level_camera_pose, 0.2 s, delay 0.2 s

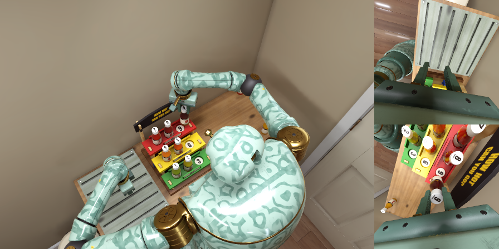R -24 1104 702, 1 100 -1, -97 1 24, 27. L -259 1184 377, 1 100 0, -56 1 83, 39. Base. Camera 2168, -1 87 49, 100 1 0
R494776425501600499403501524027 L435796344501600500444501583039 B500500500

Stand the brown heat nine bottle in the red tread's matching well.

R488776424500600500401500510017
